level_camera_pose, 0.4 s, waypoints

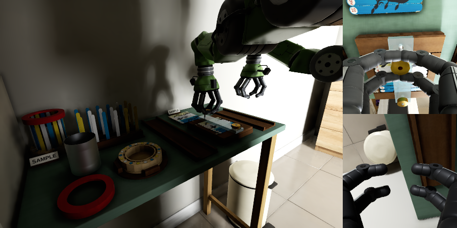R 344 201 770, 0 100 0, -95 0 -32, 32, tips 19 -24 131, 18 24 131, -18 23 130, -18 -23 130. L 132 228 648, 6 100 -6, 87 -2 50, 0, tips 18 6 130, 18 -4 130, -18 -5 131, -18 6 131. Base. Camera 280, -1 33 95, 100 4 0
R586550443500600500405500468032t500500500i500500500m500500500r500500500 L533557412506600494587498550000t500500500i500500500m500500500r500500500 B500500500

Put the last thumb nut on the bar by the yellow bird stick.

L532557415506600496579498561000t500497498i500507496m500509494r500490494
